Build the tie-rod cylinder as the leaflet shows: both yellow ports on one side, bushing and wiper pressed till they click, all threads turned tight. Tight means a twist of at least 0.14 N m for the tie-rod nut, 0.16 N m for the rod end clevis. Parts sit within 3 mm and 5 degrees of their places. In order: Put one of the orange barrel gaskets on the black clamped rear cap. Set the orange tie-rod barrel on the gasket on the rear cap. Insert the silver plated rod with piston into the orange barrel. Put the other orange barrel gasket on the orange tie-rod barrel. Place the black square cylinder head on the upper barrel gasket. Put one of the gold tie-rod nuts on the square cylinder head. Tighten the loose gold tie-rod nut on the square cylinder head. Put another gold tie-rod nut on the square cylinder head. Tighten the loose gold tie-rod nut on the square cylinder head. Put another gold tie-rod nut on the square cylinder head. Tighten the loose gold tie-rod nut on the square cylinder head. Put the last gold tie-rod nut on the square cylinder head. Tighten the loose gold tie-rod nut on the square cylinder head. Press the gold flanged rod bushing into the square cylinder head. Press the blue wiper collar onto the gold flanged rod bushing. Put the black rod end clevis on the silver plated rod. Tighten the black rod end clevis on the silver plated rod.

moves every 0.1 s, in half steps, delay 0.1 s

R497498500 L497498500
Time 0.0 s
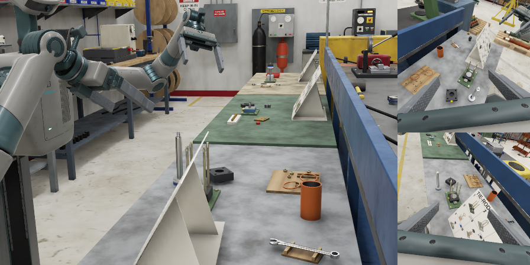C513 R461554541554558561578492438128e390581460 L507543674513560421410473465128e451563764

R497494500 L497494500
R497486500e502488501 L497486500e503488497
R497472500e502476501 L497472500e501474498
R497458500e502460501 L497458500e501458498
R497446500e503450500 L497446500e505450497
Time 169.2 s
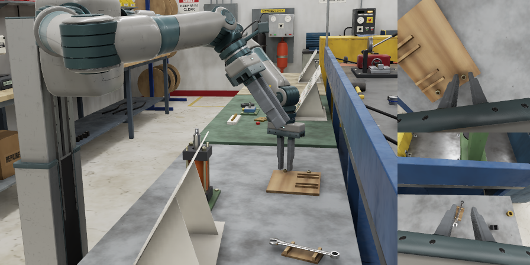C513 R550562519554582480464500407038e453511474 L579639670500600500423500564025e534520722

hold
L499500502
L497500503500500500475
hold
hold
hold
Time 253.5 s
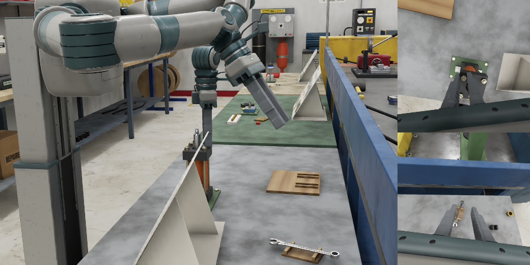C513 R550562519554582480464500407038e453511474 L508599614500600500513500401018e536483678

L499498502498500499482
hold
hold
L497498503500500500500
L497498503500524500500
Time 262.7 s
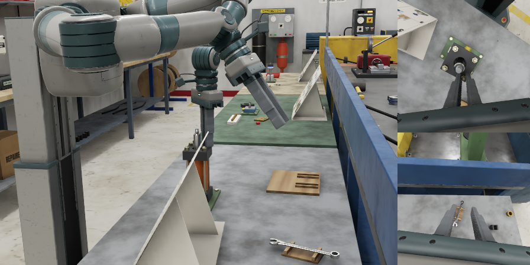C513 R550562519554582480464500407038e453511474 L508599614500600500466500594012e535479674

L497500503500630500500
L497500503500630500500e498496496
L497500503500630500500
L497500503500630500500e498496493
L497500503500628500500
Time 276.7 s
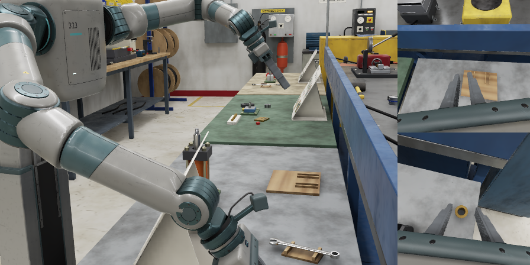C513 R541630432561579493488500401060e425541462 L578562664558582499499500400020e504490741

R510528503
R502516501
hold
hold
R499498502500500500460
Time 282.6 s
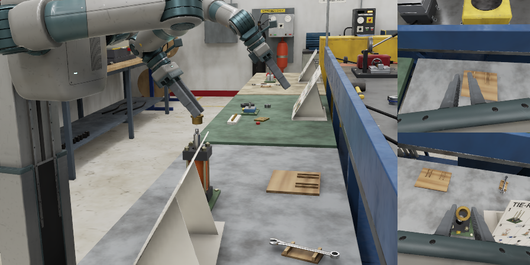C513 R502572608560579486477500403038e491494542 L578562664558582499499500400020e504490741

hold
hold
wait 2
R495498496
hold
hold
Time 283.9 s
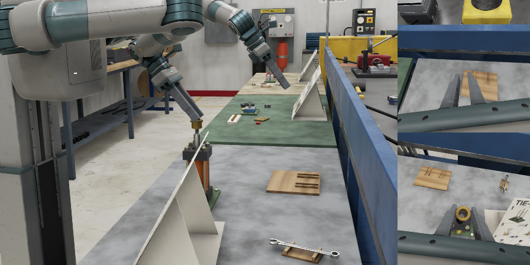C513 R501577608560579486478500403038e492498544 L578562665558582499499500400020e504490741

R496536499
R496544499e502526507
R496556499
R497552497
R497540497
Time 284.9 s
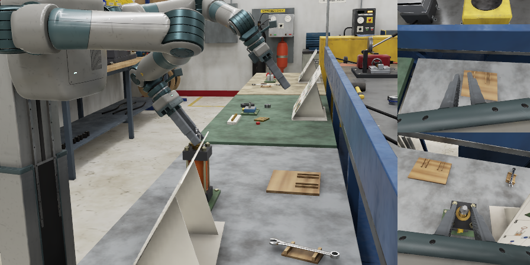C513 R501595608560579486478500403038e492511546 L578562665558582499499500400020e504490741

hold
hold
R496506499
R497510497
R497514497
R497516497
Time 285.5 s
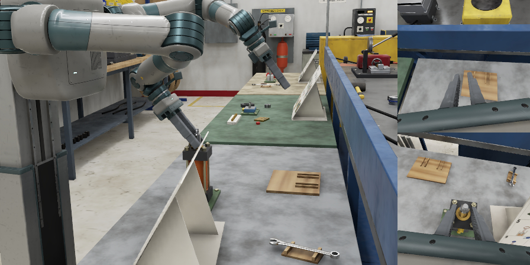C513 R501597608561578486478500403038e492512546 L578562665558582499499500400020e504490741

R497520497
R497522497
hold
hold
hold
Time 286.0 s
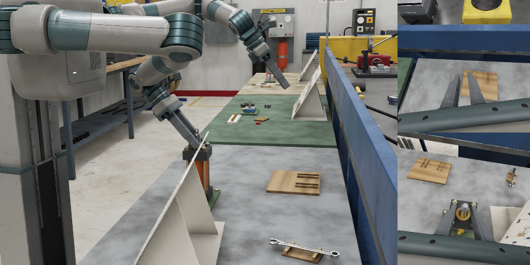C513 R501597609562577486477500403038e492513547 L578562665558582499499500400020e505490741

R497516497
R497510497
R497506497
R497502497e500492500
R497498497
R497496497
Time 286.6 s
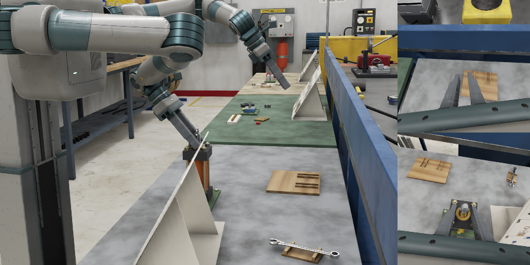C513 R501597609561578486477500403038e492513546 L578562665558582499499500400020e504490741

hold
hold
R497496497498498499512
hold
R496496499
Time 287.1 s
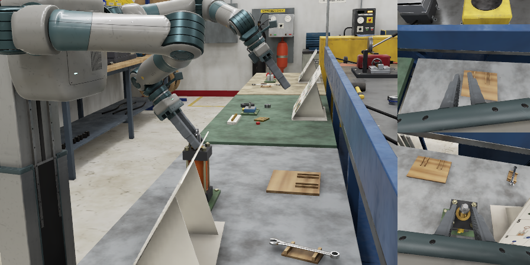C513 R501597608560579486478500403044e492512546 L578562665558582499499500400020e504490741

hold
hold
hold
hold
R497470497
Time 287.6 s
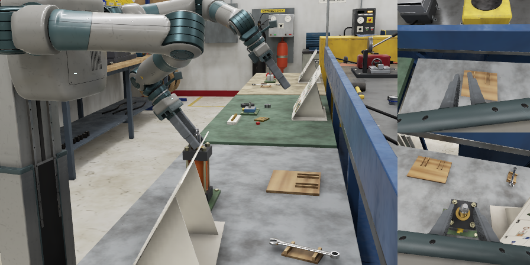C513 R501597608561578486478500402050e492511546 L578562665558582499499500400020e504490741

R497438497
R497402500e499432486
R496384499e496418486
R497376500e493412486
R498384496e490418481
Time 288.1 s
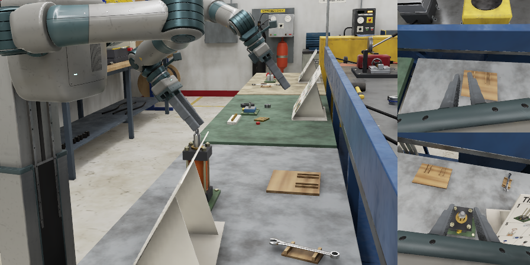C513 R501579608561578486478500402050e492501544 L578562665558582499499500400020e504491741

R504404483e485420471
R511420462e477406454
R523436430e467412422
R531448403
R535460380500500503500
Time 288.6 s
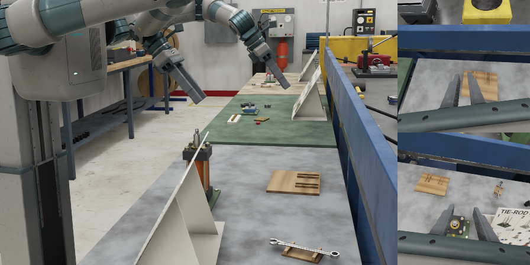C513 R504560601561578486478500402050e488481536 L578562665558582499499500400020e504490741

R534468371
R531476369
R526480369502500501500
R521482368500500503500
R517484367
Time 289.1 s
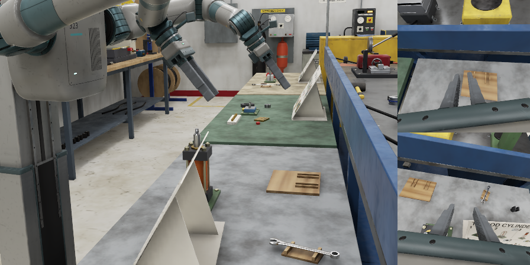C513 R512554572559579487479500402050e474477503 L578562665558582499499500400020e504490741

R511488364500500503500
R504490364502500501503e388512382
R500492362
R494494363499500502500
R487496365e376522409
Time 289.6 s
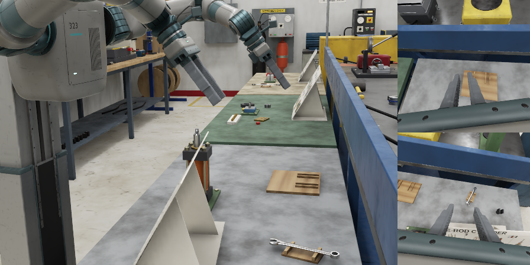C513 R515552542558581488479500402053e451479474 L578562665558582499499500400020e504490741

R481498365500500503500e372520422
R473498366e369522432
R467500366500500503500e366528438
R463502368500500503503e368534447
R458504368e368532457
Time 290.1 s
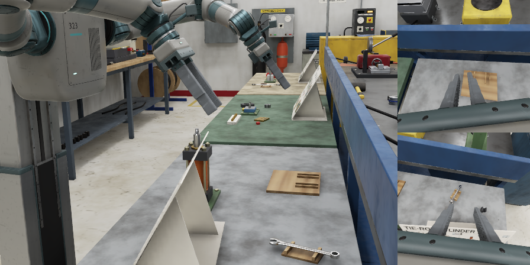C513 R510552512556582488480500402053e421484456 L578562665558582499499500400020e504491741

R452506372e370534467
R447508375500500503500e372536474
R441512378e375536482
R437512380500500503500
R432514383
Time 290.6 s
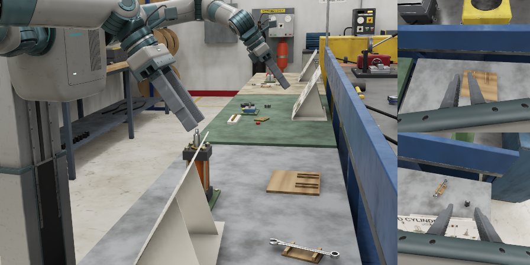C513 R500554483555583489480500402056e391492449 L578562664558582499499500400020e504491741

R429518386500500503500
R424524389
R424530395
R428536406
R436540421499500502500
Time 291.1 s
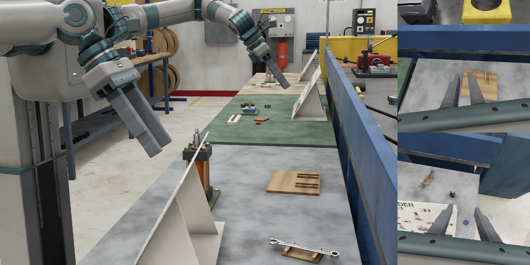C513 R484559458554583489480500402056e365502450 L578562664558582499499500400020e504491741

R452552445
R472566468
R488588487500500500500
R494608498
R497624500
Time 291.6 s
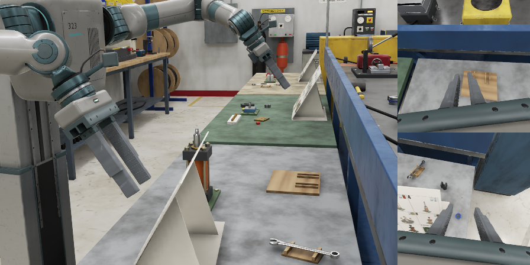C513 R476574448553584490481500402056e355507452 L578562664558582499499500400020e504491741

R496630502
R497632503e546506487
R497632503e560508486
R499628502e566512488
R497622500e564520490
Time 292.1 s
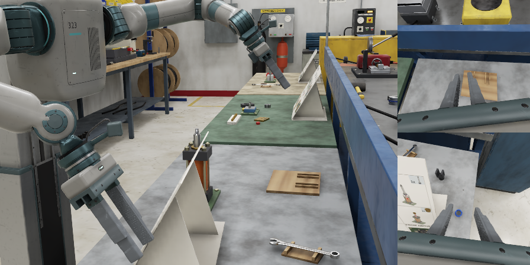C513 R476604448553584490481500402056e363509450 L578562664558582499499500400020e504490741

R496608502e556528493
R496592502e548536496
R497570503
R499552502
R499530502
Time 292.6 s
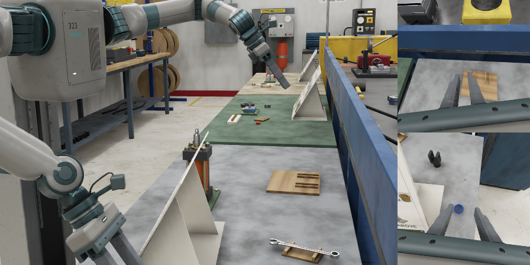C513 R476626448553584490481501402056e374515449 L578562664558582499499500400020e504490741

hold
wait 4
R500498503
hold
hold
hold
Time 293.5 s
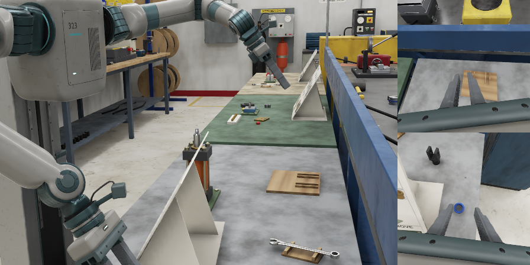C513 R476629448554584490481500402056e376517449 L578562664558582499499500400020e504490741

R511514509500486500500
R523530517499472502500
R529544515497470500500
R528546511498478499500
R516542506500488500500
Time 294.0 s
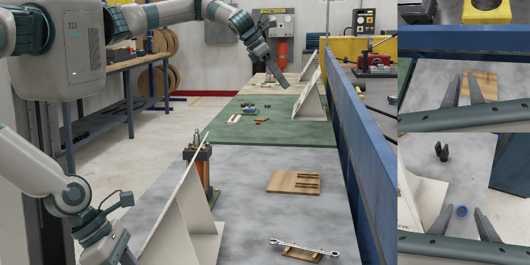C513 R480635450554584497495500400056e382518448 L578562664558582499499500400020e504490741

R507530504
R503516503
hold
hold
R499498502500500500460
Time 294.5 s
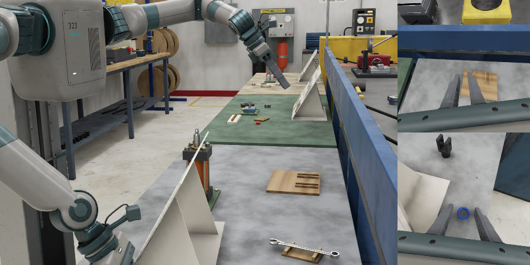C513 R482640451554584499498500400056e388521449 L578562664558582499499500400020e504490741

R499498502500500500460
R499498502500500500465
hold
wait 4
R499470502e480492499
R497440500
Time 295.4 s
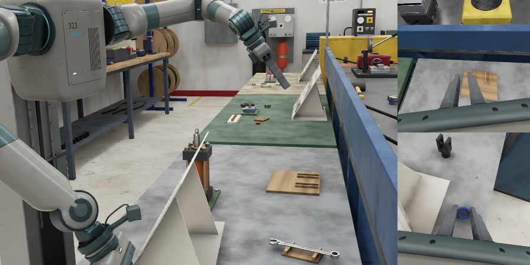C513 R482640451554584499498500400032e388521449 L578562664558582499499500400020e504490741

R496406502
R497382503e443458499
R499370504e436460500
R497366503e439464503
R499368504
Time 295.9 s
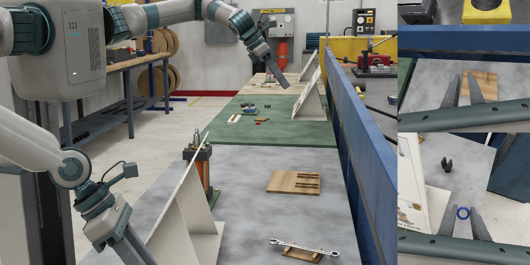C513 R482617450554584498498499400032e376514448 L578562664558582499499500400020e504490741

R500366503
R499366502
R499366502
R497368503
R497372503
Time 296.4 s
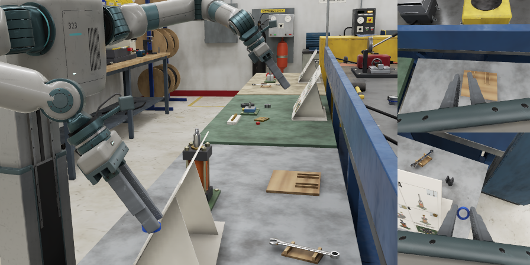C513 R482588451554584499498500400032e364508450 L578562664558582499499500400020e504490741

R499382502
R503394508
R513412527
R525428553
R537444582500502500500e552476492
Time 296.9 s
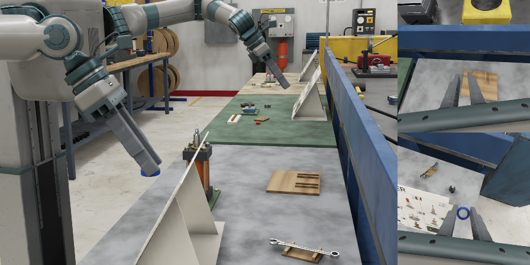C513 R483564453554584499498500400032e361505450 L578562664558582499499500400020e504490741

R546456603500504500500e570468489
R550464617500504500500
R549472621500504500500
R546476624501504498500
R542482623501504498500
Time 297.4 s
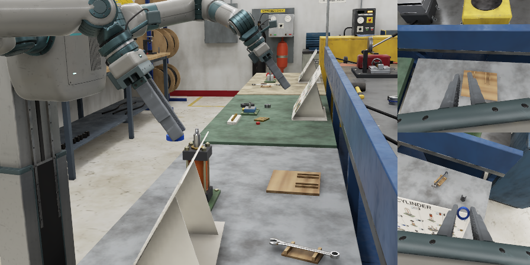C513 R494555477554584497495499400032e376499448 L578562664558582499499500400020e504490741

R538484625501506498500e614464506
R536486626e623462514
R532488628500504500500e629458522
R528490630500504500500
R525492630500506500500
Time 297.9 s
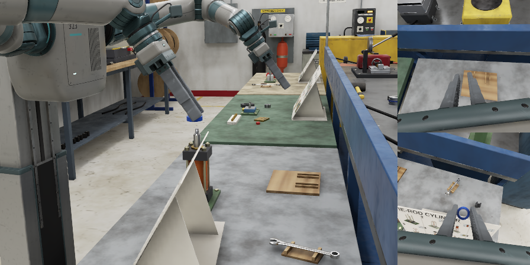C513 R503552505554584495491500400032e401491450 L578562664558582499499500400020e504491741

R521494632501506498500e643468549
R518498632e643472560
R514498631501504498500e643472573
R510500633500504500500e644476584
R506500631500506500500e640478595
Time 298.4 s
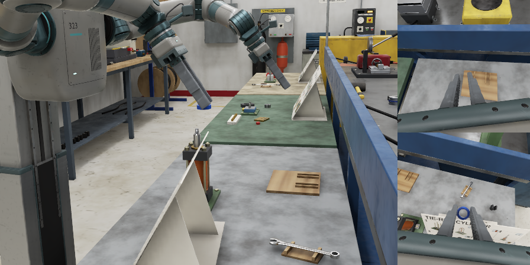C513 R507552534554584493487500401032e432484461 L578562665558582499499500400020e504490741

R503504632500506500500e636482606
R498506631e625486613
R494508632501504498500e618490623
R490510631501504498500e609496628
R487512631503506500500e598494637
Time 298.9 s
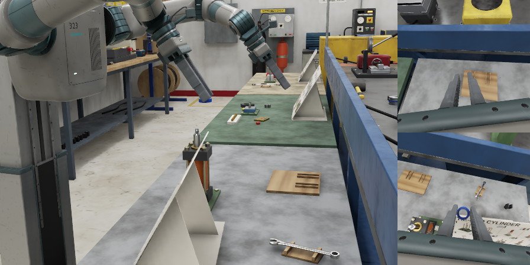C513 R508553564554584490483500401032e462479485 L578562665558582499499500400020e504490741

R484514629e583486646
R480518628500504500500e576492648
R477524625500504500500e566506650
R475532618501504498500
R477538607
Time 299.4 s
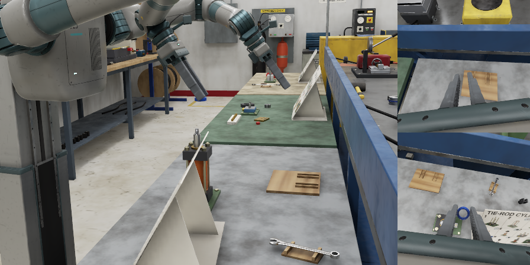C513 R505558593553584488479500402032e482477518 L578562665558582499499500400020e504490741

R480548581
R484556555
R489566528e517548541
R494570510
R496564502500500500500
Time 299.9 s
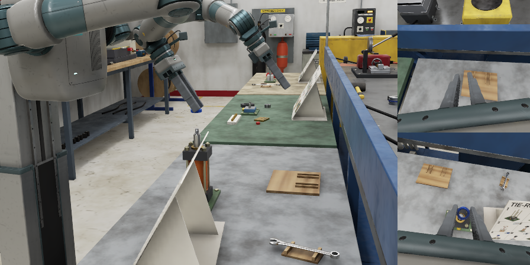C513 R501570608553584488478500402032e490486539 L578562665558582499499500400020e504490741

R496552499
R496530499
hold
hold
hold
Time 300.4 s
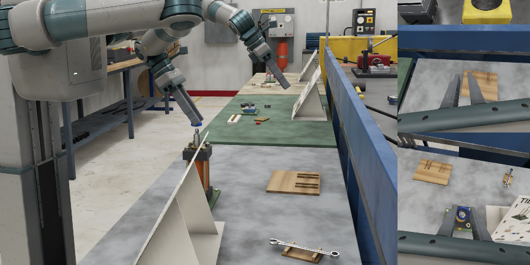C513 R501579608553584488478500402032e491494541 L578562665558582499499500400020e504490741

hold
R498498499
hold
R498498496
hold
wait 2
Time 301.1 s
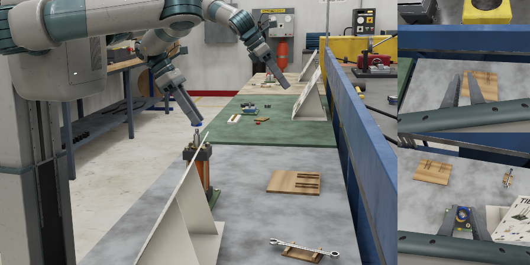C513 R501579608553584488478500402032e491494541 L578562665558582499499500400020e504490741

hold
R496514502
R497528503
R497534503500500503500
R497532500e502520504
R496532499
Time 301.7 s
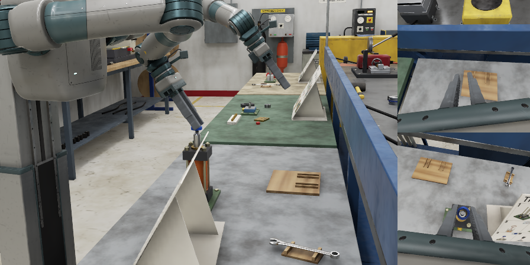C513 R501583608553584488478500402032e491497542 L578562665558582499499500400020e504490741

R496534499
R496540499
R497546497500500500500
R497540497
R497528497
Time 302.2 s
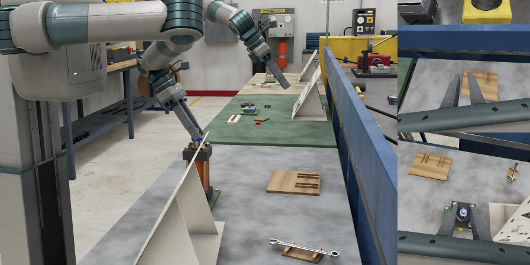C513 R501592609552584488478500402032e492503543 L578562665558582499499500400020e504490741

R497514497
hold
R496500499
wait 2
R496504499
R496508499
R496514499
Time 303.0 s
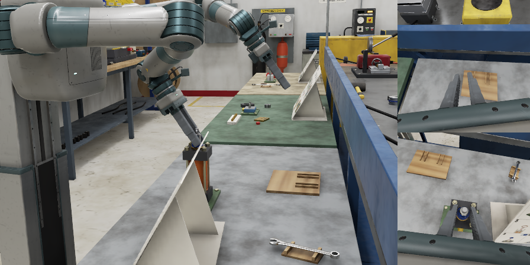C513 R502595608553584488478500402032e492506543 L578562665558582499499500400020e504490741

R496516499e500508503
R496520499e500508503
R496520499
hold
hold
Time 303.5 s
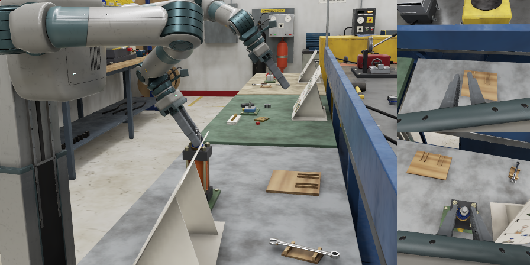C513 R502596609554583488478500402032e492506544 L578562665558582499499500400020e504490741

R496516499
R496510499
R496506499
R496502499
R496498499
R496496499
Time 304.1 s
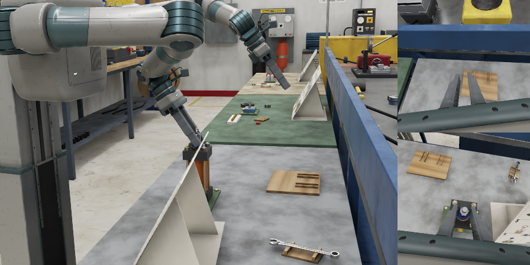C513 R502596609553584488478500402032e492506544 L578562665558582499499500400020e504491741

hold
hold
R496496499500500500514
hold
R496496499
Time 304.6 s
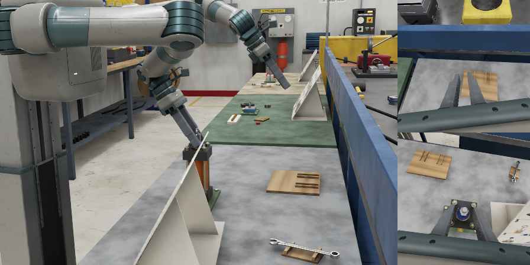C513 R501595608553584488478500402046e492506543 L578562665558582499499500400020e504490741

hold
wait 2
R496470499
R496440499
R498416499e496438486
R501412496e493432486
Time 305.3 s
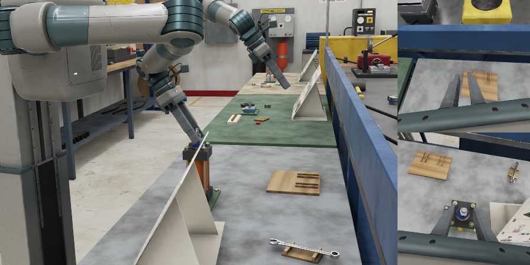C513 R501591609553584488478500402046e492503543 L578562665558582499499500400020e504490741

R514424481
R530442462500500503500
R551462435502500504500
R566478411502502507500
R567492394502502510500e461486377
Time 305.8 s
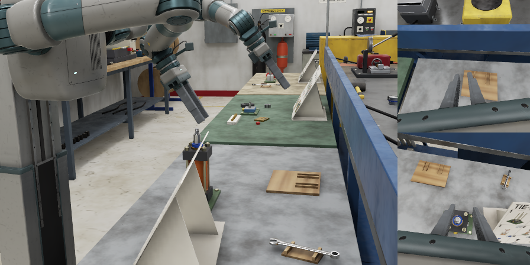C513 R506576603552585488478500402046e489490533 L578562665558582499499500400020e504490741

R564502386504502514500e454492379
R555508381504500514500e447498375
R545514378505500515503e443508382
R535520374504502514500e441512388
R527522373504502514504e440514401
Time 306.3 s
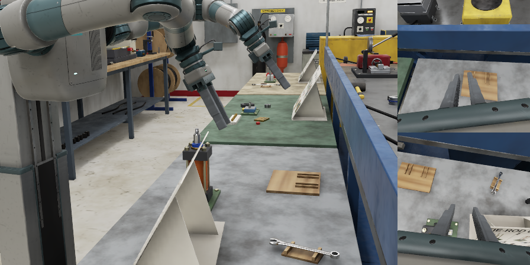C513 R521576578543590490477500403046e479489505 L578562665558582499499500400020e504490741

R519526371504502514500e438518407
R512528370505502515500e435518413
R507530369505502515500e436520421
R502530369504502514504e435522425
R496532370504502514500e439520436
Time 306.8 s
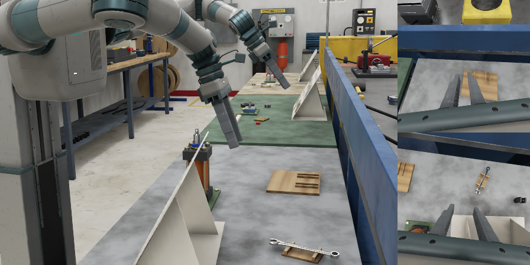C513 R526583549531595493476501403050e464492484 L578562665558582499499500400020e504490741

R493534370504502514500
R490536370504502517500
R489538372504502517500
R489540372503502515500
R489542372504502514500e462526470
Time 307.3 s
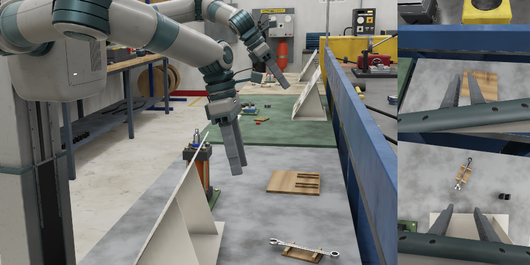C513 R525591520519598496474501403054e451497470 L578562665558582499499500400020e504491741

R489544375504502514500
R492544374504502514500
R494550376503502515500
R497554378503502515500
R501558385502502513500
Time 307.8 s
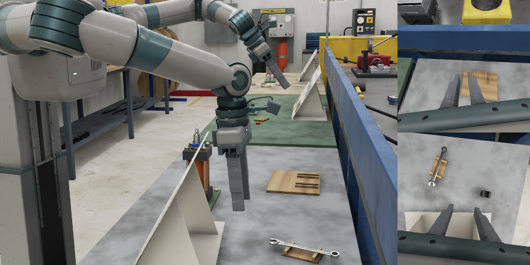C513 R524601492508600499473501404054e443504465 L578562665558582499499500400020e504491741

R504560395501500508500
R505562415500500506500
R505562436
R504558461
R502548483
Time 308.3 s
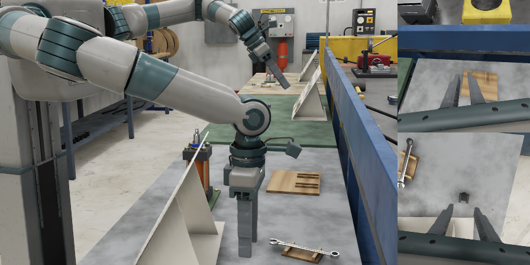C513 R525615470500600501472501404054e446515467 L578562664558582499499500400020e504491741

R500530494 L497498500
hold
hold
R499498502
hold
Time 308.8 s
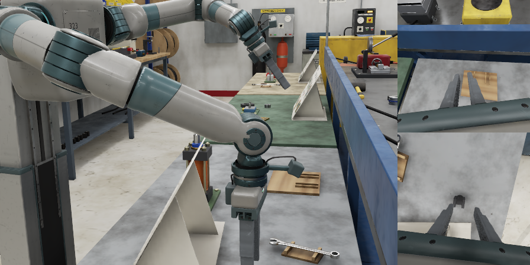C513 R526622467500600500472500404054e447519468 L578562664558582499499500400020e504491741

hold
hold
hold
R497498503
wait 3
R505516510499498502500
